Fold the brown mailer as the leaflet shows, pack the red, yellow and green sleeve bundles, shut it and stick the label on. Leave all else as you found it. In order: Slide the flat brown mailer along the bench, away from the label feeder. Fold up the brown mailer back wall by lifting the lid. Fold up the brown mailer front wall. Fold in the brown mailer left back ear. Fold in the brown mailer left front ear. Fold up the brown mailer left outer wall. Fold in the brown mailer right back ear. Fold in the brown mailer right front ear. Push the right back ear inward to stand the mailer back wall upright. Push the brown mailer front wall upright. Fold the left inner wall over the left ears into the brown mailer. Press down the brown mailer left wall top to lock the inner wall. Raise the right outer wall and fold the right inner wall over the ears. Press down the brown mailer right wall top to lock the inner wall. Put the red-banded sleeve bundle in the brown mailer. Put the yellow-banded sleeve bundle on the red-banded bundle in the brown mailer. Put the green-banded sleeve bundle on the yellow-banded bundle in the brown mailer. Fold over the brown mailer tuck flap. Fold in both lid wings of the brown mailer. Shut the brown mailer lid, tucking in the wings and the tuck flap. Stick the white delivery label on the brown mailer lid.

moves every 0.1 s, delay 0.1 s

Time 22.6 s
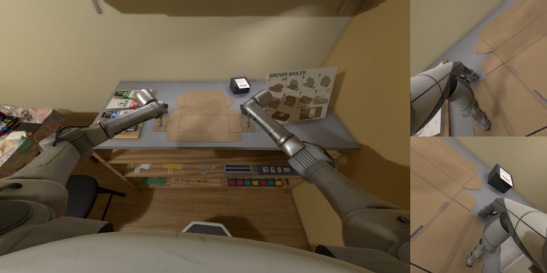C553 R563661406500599490501510599104t509490633i525612635m506614635r489613631e587608301 L435661408500599489498489401104t509510633i525388635m506386635r489387631e391595312 E505553

R501501467 L500501467
R501501465m500497501 L500500465m500503501
R501501464m500497501 L500500465
R500501464 L500501465e484501482
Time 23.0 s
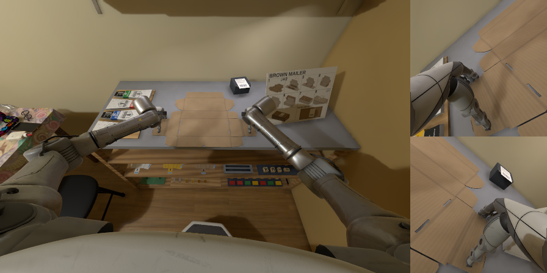C553 R563661394500600491501509600104t509490633i525613635m506614635r489613631e595614292 L435661396500600490498490400104t509510633i525387635m506387635r489387631e383597304 E505553

R500501464 L500501464e484500482
R500501465i500499501m500497501 L500501464e485500482
R501501468 L500501468
R501501473m500497500 L500501473i500501500m500503500
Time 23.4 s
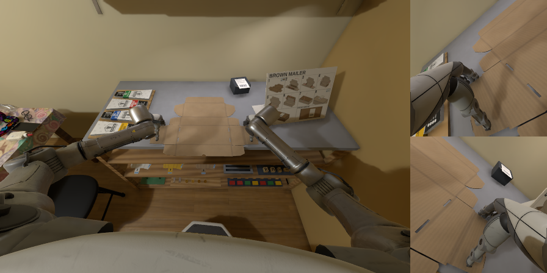C553 R562662379501600491501509600104t509490633i525613635m506614635r489613631e600620281 L435662381500600491498491400104t509510633i525387635m506386635r489387631e376598295 E505553

R500501483498501501500i500499500m500497500 L500501483
hold
Ri500501500
L500500499
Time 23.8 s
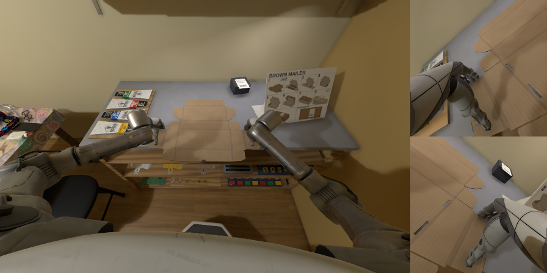C553 R562662374500600491502509600104t509490633i525609636m506612635r489613631e602622276 L435662376500600490498490400104t509510633i525388635m506388635r489387631e373599291 E505553

R500499499i500504499 L500498499
R497486503499499499500 L499485505499499499500m500501501
R493471508501498499500m501500500 L498472512499498498500
R488470506503495497500m500502500 L499473514498496496500m500499500
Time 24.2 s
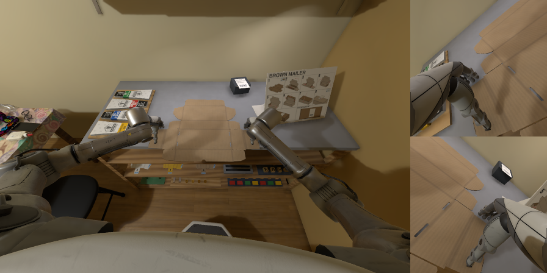C553 R561658375501600490501510600104t509490633i525613635m506610636r489613631e602622277 L434658378501599489499489401104t509510633i525388635m506389636r489387631e372597292 E505553

R483480500506493495500 L501482512496493494500m500499500
R479487496508491494500i500499500 L503488511495490491500
R477491494509489494500 L504491510495489490500m500499500
R475494492510487493500 L504492511494488489500
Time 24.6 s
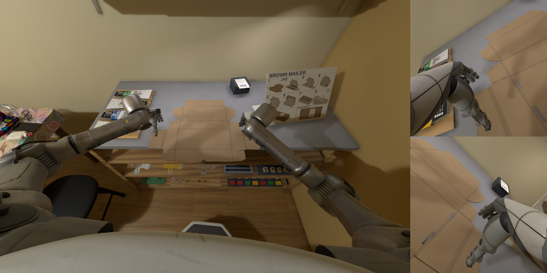C553 R554650376509600500490500600104t509490633i525612635m506612636r489613631e601620280 L435651383513598484509483402104t509510633i525388635m506388636r489387631e373594296 E505553

R473495490511487492500e499502497 L503493512494487488500
R473496489511487492500 L503494512494487488500
R473497488511487492500 L502494512494487489500
R473498487511486492500 L502493513494487489500
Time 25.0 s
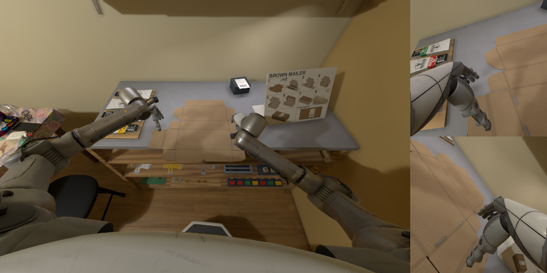C553 R542648373519596519470487595104t509490633i525612635m506612636r489613631e601621278 L437648388534592479523470407104t509510633i525388635m506388636r489387631e377595299 E505553

R474498487511486492500 L502493513494487488500
R474498487511486492500 L502493513494487488500
R474499487511487492500 L501494513494487488500e507499509
R475499486511487492500 L501494512494487488500
